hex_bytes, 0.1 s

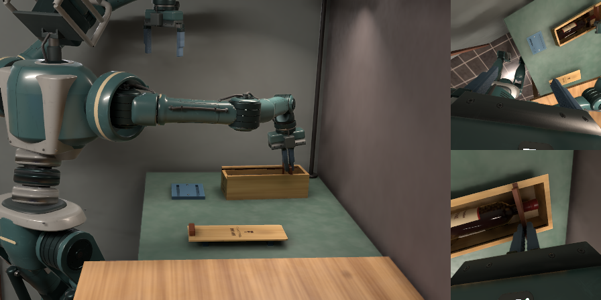R 223 549 1778, 15 99 3, 97 -16 16, 6. L -180 192 1774, 0 100 0, 85 0 -53, 110. Base. Camera 1486, 1 27 96, 100 -3 0

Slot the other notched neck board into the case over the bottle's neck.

8017FC80E862812803FFF800800800800800800000800800800
